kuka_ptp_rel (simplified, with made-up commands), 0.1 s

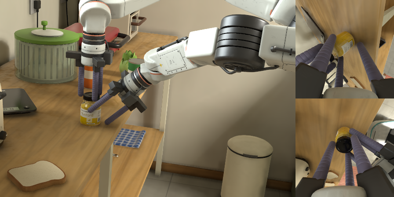R joints 115 46 50 82 86 85 -130, 679 -356 94, -1 0 -100, -75 -66 1, 49. L joints 93 -21 64 64 39 60 -22, 654 -345 45, 65 -29 -70, -64 29 -71, 64. Torso joints 781. Camera 809 1031 573, -20 -92 -33, -98 18 8

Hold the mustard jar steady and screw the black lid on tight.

R: GRIP(46.3)
L: GRIP(57.4)
